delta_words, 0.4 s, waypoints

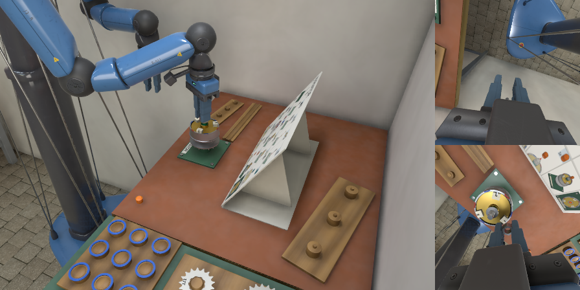R -36 542 825, 0 100 0, 56 0 -83, 18. L -217 589 1068, 0 100 0, -96 0 27, 24. Base. Camera 704, 1 62 79, 100 -1 0

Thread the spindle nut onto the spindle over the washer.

R right 4 up 4 away 37 ccw 6 close 18 L right 0 B500500500
